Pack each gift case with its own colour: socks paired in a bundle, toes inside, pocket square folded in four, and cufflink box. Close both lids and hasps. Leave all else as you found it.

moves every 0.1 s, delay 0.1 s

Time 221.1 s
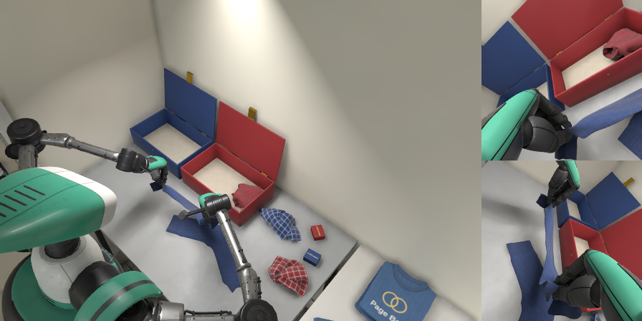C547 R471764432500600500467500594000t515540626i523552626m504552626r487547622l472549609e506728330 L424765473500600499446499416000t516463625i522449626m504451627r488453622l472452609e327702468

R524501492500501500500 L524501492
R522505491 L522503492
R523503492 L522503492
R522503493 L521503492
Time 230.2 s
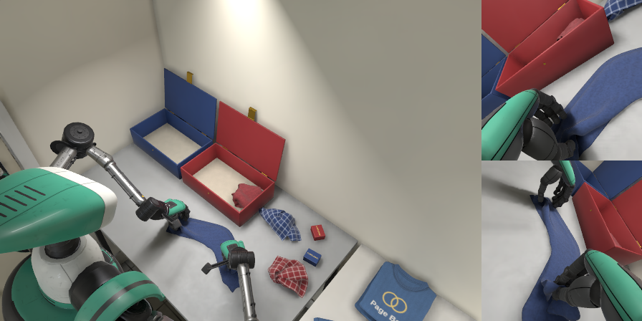C547 R487793405500600499470501595000t515540626i523552626m504552626r487547622l472549609e501729300 L439795448500600500446499416036t515479624i521428625m504428625r488428621l473425609e362712473

R499496501498500499500 L499494500
R499496501498500499500 L499494500e500494500
R499495501498500499500 L500493500
R499495502497500499500 L499493500
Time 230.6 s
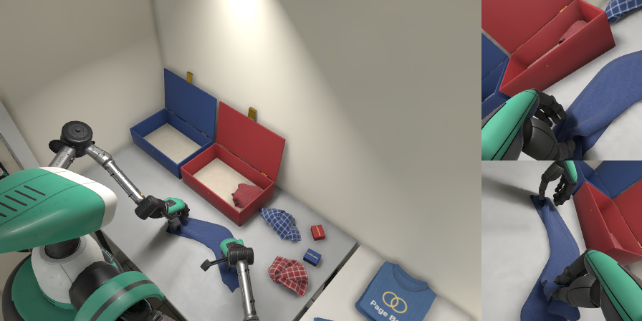C547 R487791405501600497470503595000t515540626i523552626m504552626r487547622l472549609e502729302 L439793448500600500446499416036t515479624i521428625m504428625r488428621l473425609e361711473

R498495502497500499500 L499492500
R498495502497500499500 L498492501
R498495502497499499500 L499491502
R499495503496499499500 L499491502
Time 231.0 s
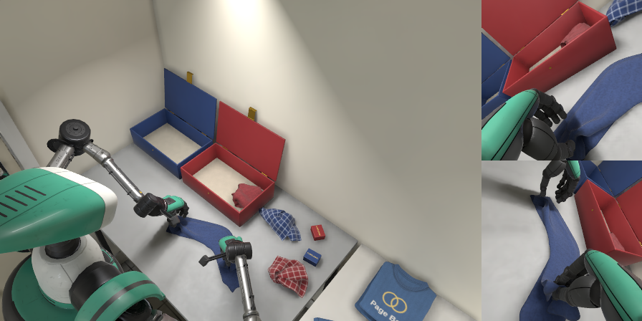C547 R486789406503600493470508595000t515540626i523552626m504552626r487547622l472549609e502729304 L439790448500600500446499416036t515479624i521428625m504428625r488428621l473425609e360709473

R498495503496500499500 L498491501
R498495503496500499500 L498490501
R498495503496500499500 L497490502
R497496504496499498500 L497490502
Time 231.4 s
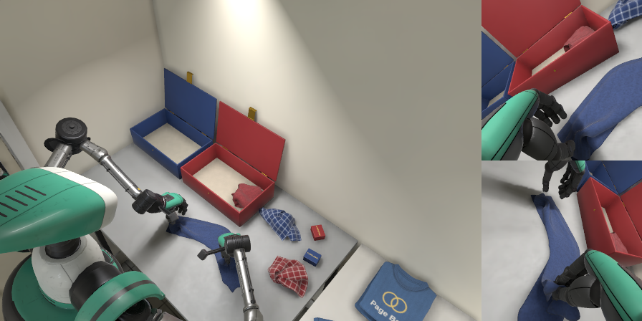C547 R486788407504599487470513594000t515540626i523552626m504552626r487547622l472549609e503730307 L438786449500600500446499416036t515479624i521428625m504428625r488428621l473425609e358707473

R497497504496499498500 L497489503
R497498505495499498500 L496488505
R498498505495500498500 L494487508500501500500e484491500
R497498506495500498500 L491487510500503500500e479492499
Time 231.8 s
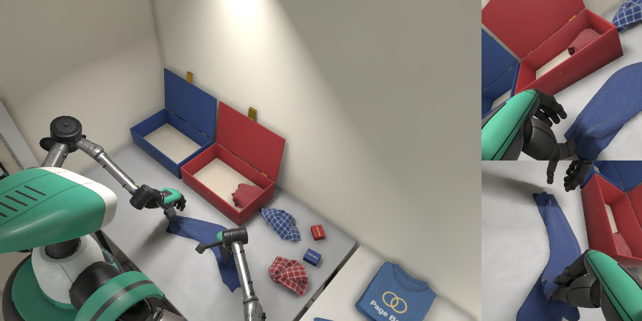C547 R484787408506598481469520593000t515540626i523552626m504552626r487547622l472549609e504730312 L437782450500600499446499416036t515479624i521428625m504428625r488428621l473425609e355705473

R497497507495499498500 L489486514500504500500e474492498
R497498508494499498500 L486486516500505500500e468494497
R498498508494499498500 L485485520500506500500
R498498508494499498500 L484486522500506500500
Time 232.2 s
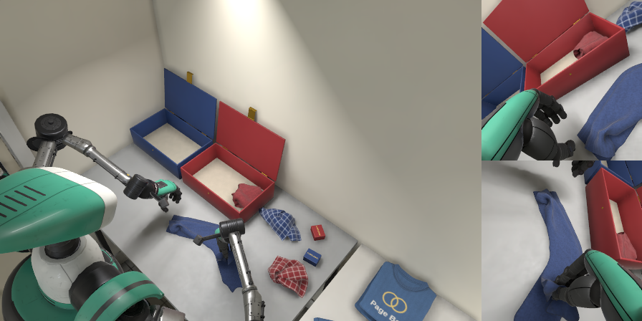C547 R484786411509596474469528591000t515540626i523552626m504552626r487547622l472549609e505731319 L432776456500600500441500419036t515479624i521428625m504428625r488428621l473425609e345702472

R497499508494499498500 L483487522501507500500
R497498509495499498500 L482488522501507500500
R497498509495499497500 L482490522500508500500
R497499508495499497500 L483492521500508500500
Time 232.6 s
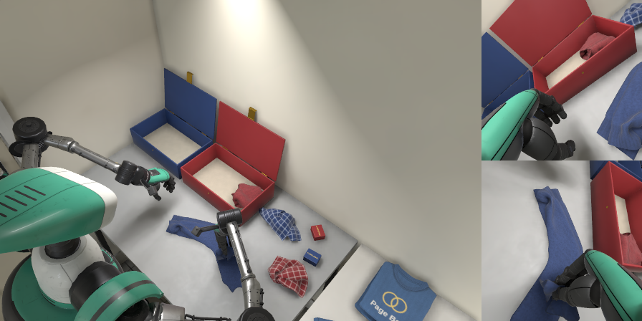C547 R483785414511594467468535588000t515540626i523552626m504552626r487547622l472549609e505732327 L425771465500600500433500426036t515479624i521428625m504428625r488428621l473425609e329703469

R497500508495499498500 L484494519500508500500
R498500507495499498500 L485497517500507500500
R498500507495499498500 L486499515500507500500
R498501506495499498500 L487499514500508500500
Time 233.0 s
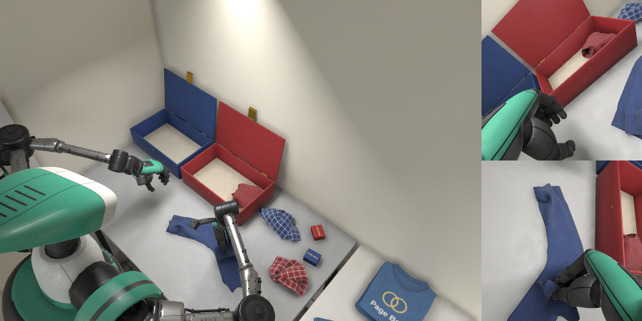C547 R482785417515590460469543585000t515540626i523552626m504552626r487547622l472549609e504732335 L419769473500600500425500433036t515479624i521428625m504428625r488428621l473425609e317706464

R498502506495500498500 L487499513500509500500
R498502506496500498500 L487499513500509500500
R498503506496499498500 L488500513500509500500
R498503505496499498500 L488500512500509500500
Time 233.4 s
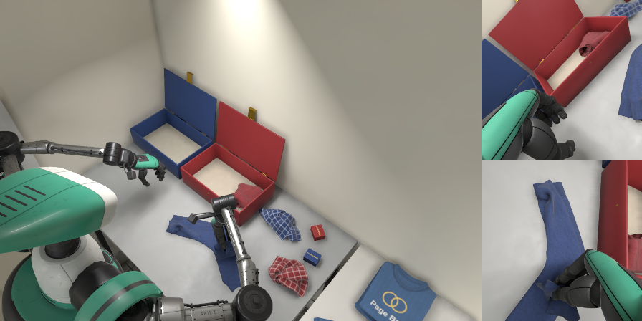C547 R481786419517587454469549582000t515540626i523552626m504552626r487547622l472549609e503732341 L414769478500600500418500443036t515479624i521428625m504428625r488428621l473425609e309709459

R498503505496499498500e497497513 L489500511500509500500
R499503505496499499500 L489500511500510500500
R498504505497499499500 L489500511500510501500
R498505504497500499500 L490500510500509500500
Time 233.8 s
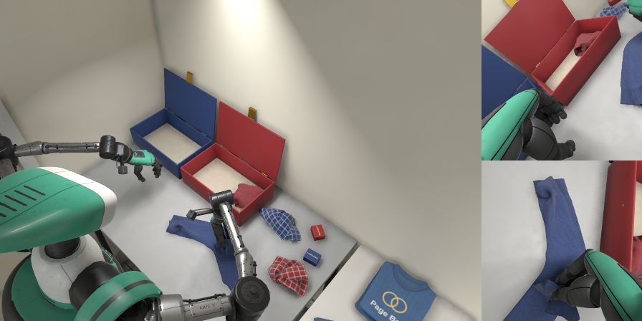C547 R481787421519584449469554578000t515540626i523552626m504552626r487547622l472549609e502731346 L409769483500600500411500454036t515479624i521428625m504428625r488428621l473425609e305711456

R499504504497500498500 L491500508500509500500
R499504503497500498500 L491500508500509500500
R499504503498499499500 L492500507500508500500
R499503503498499499500 L493499507500507500500
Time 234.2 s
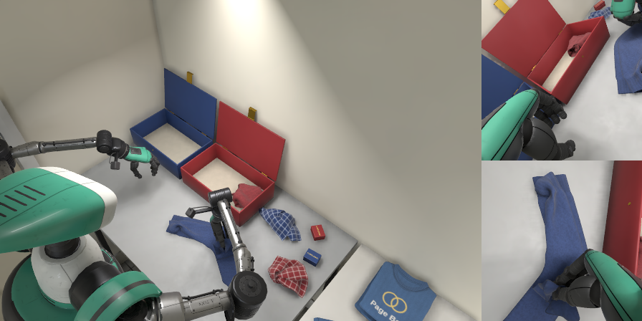C547 R480789423521581446470558576000t515540626i523552626m504552626r487547622l472549609e500732350 L405769487500600500406500466036t515479624i521428625m504428625r488428621l473425609e303712454

R499503503498499499500 L493499506500507500500
R499503503498500499500 L494499506500507500500
R499503502498500499500 L495500505500506500500
R500502501 L496500504500505500500
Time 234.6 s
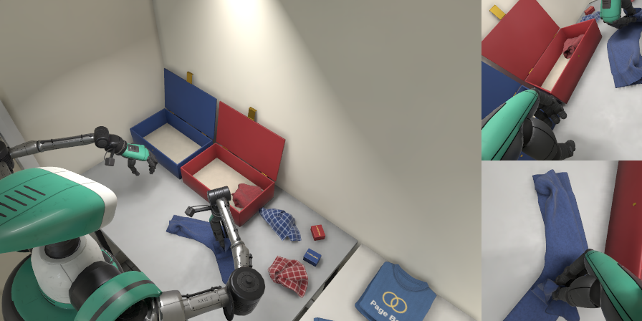C547 R480790424523580444470561574000t515540626i523552626m504552626r487547622l472549609e499732353 L403769489501600500403501475036t515479624i521428625m504428625r488428621l473425609e302712453

R500501501 L497500502
hold
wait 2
R499500501t502526490i497486494m500493496r500502500l500502500
Rt501509496i498499498m500504498r500507500l498511501
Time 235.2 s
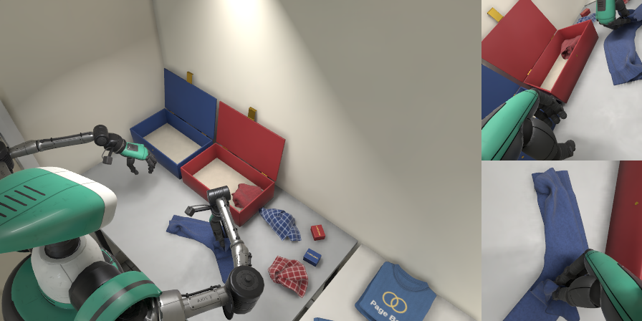C547 R480791424523579443470561573000t515540626i523552626m504552626r487547622l472549609e499733354 L402769490501600500402501478036t515479624i521428625m504428625r488428621l473425609e301712452

R499501502t500488499i499514499m500513499r500517501l499523501
R499501502t501482499i499518499m501516500r500519500l501522500
R499501502t501478499i499518499m501514500r501513500
R500500502t500488499i500509500m500509500r500509499l501506499
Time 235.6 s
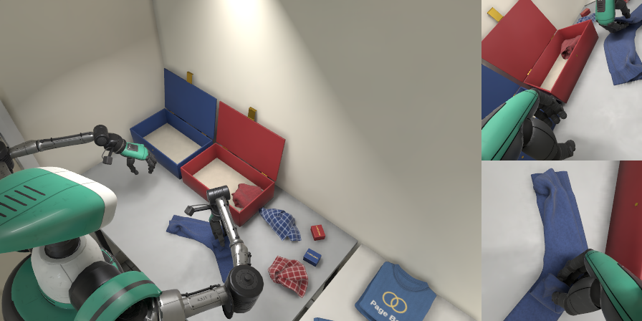C547 R479791425523579443470561573017t515532625i521564625m504563625r487563622l471569611e498733355 L402769490501600500402501478036t515479624i521428625m504428625r488428621l473425609e301712452

R500500502t500496500i500502500r500506500
R499500502
R499500502t500501500
hold
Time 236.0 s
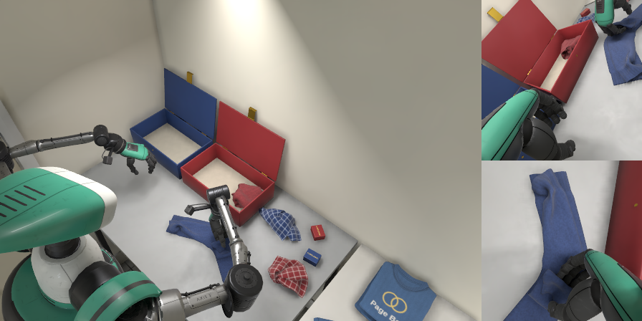C547 R479792426523579443470561573037t515520625i521573625m504572625r487572622l472575610e498733356 L402769490501600500402501478036t515479624i521428625m504428625r488428621l473425609e301712452

hold
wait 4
R499496501t500494500i500506500m500506500r500506500l500506500
R499491502501500501500t500490500i500510500m500510500r500510500l501508500
R499486503502500501500l501507500
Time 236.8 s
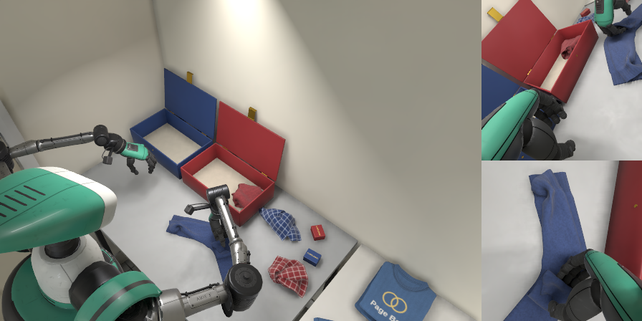C547 R479791426523579443470561573038t515520624i521574625m504574625r487574622l472577610e498733356 L402769490501600500402501478036t515479624i521428625m504428625r488428621l473425609e301712452

R499484503503500501500l500504499
R499482503504500501500
R499481502504501502500
R500482501504501502500l500501500
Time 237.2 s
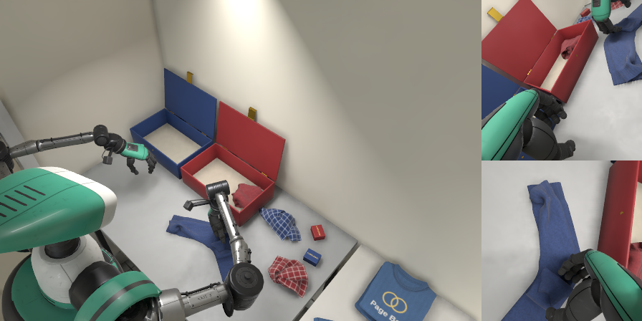C547 R479785428522582446469558576055t515512624i521582625m504582625r487582622l472584609e498731355 L402769490501600500402501478036t515479624i521428625m504428625r488428621l473425609e301712452

R500484500505501502500
R500488499505500502500
R501492498506500503500
R503496494507501503500
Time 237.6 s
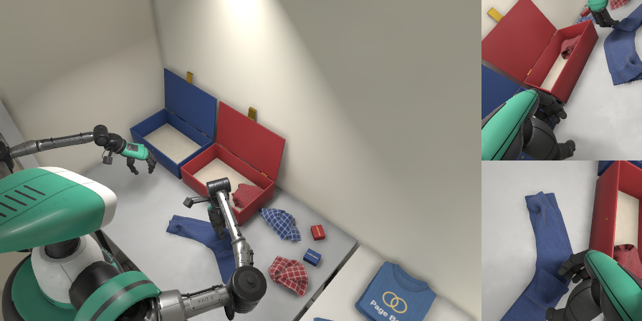C547 R478779428519586452469552580056t515511624i521582625m504582625r487582622l472585609e500730352 L402769490501600500402501478036t515479624i521428625m504428625r488428621l473425609e301712452

R505498489508502503500
R507499483508502504500e510499467
R509499478509501504500
R511499474509501504500
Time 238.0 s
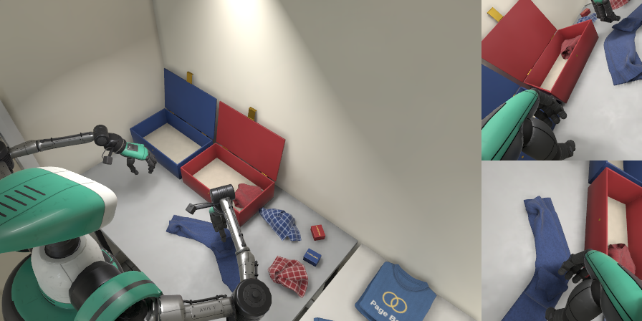C547 R480778425515591461468542585056t515511624i521582625m504582625r487583622l472585609e503730343 L402769490501600500402501478036t515479624i521428625m504428625r488428621l473425609e301712452

R511499472509502504500
R512498472509502504500
R511499472509502504500
R511499474509502504500
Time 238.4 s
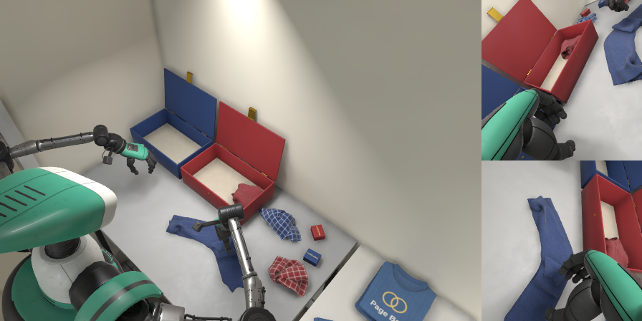C547 R484778414509596473468528591056t515511624i521582625m504582625r487583622l472585609e505729324 L402769490501600500402501478036t515479624i521428625m504428625r488428621l473425609e301712452

R510500476508501503500
R508502479507501503500
R507504482506501503500
R507507484506501502500
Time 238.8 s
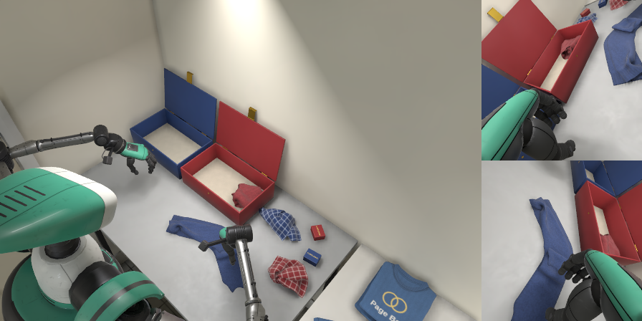C547 R488778405505599485469516594056t515511624i521582625m504582625r487583622l472585609e504727307 L402769490501600500402501478036t515479624i521428625m504428625r488428621l473425609e301712452

R506509485506501502500
R506510486505501502500
R505511487505500502500
R504511488504500502500
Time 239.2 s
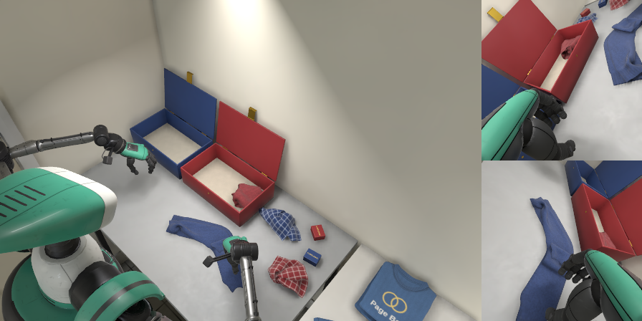C547 R490781399502600493470507595056t515511624i521582625m504582625r487583622l472585609e501724297 L402769490501600500402501478036t515479624i521428625m504428625r488428621l473425609e301712452

R504510490504501501500
R504508492503501501500
R503507493502500501500
hold
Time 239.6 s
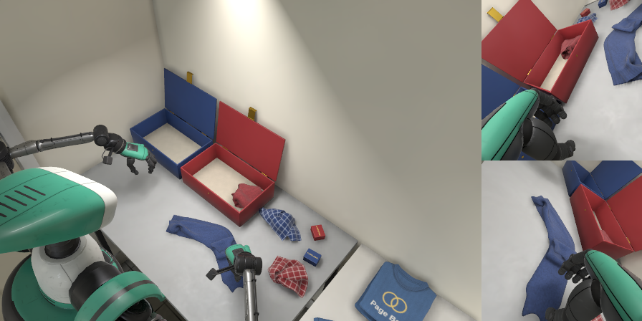C547 R492785395501600498470502595056t515511624i521582625m504582625r487583622l472585609e498721291 L402769490501600500402501478036t515479624i521428625m504428625r488428621l473425609e301712452

hold
hold
R499504500
R499508500501500500500
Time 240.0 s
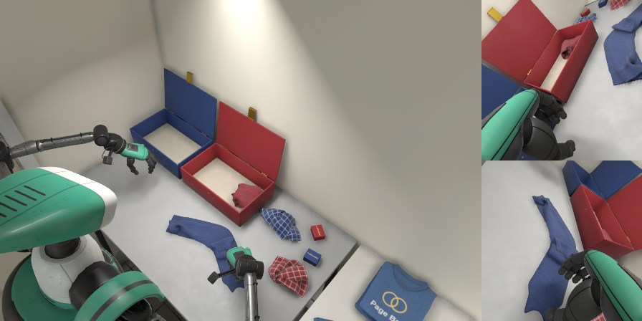C547 R492786394500600499470501595056t515511624i521582625m504582625r487583622l472585609e498721290 L402769490501600500402501478036t515479624i521428625m504428626r488428621l473425609e301712452

R500513500
R500515500
R500516500
R499516500
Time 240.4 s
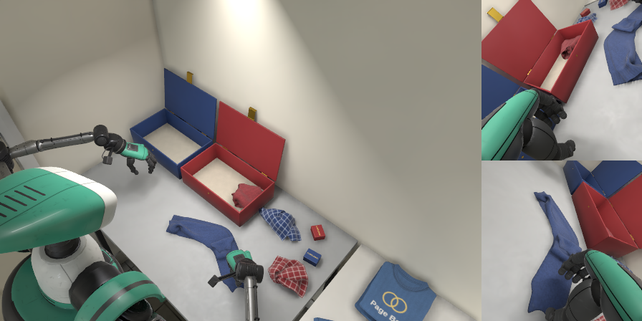C547 R492792394500600500470500595056t515511624i521582625m504582625r487583622l472585609e498722291 L402769490501600500402501478036t515479624i521428625m504428626r488428621l473425609e301712452

R500514500
R500511500
R500506500
hold
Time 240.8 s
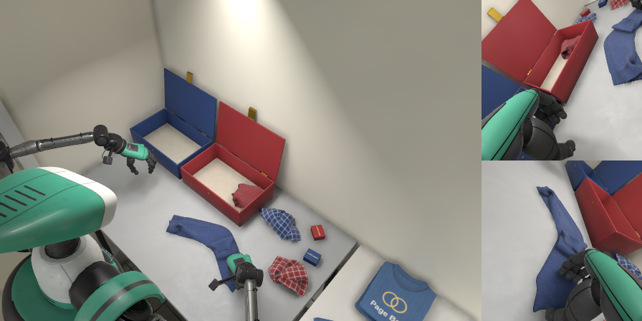C547 R492797394500600500470500595056t515511624i521582625m504582625r487583622l472585609e498724292 L402769490501600500402501478036t515479624i521428625m504428625r488428621l473425609e301712452

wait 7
R500501500
R500502500
R500503500
R500503500
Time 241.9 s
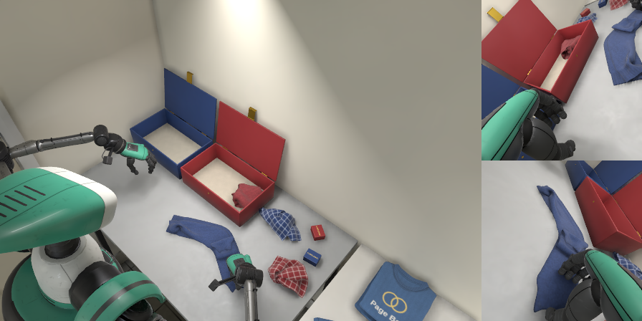C547 R492798394500600500470500595056t515511624i521582625m504582625r487583622l472585609e498725292 L402769490501600500402501478036t515479624i521428625m504428626r488428621l473425609e301712452

R500504500
R500504500500501500500
hold
hold
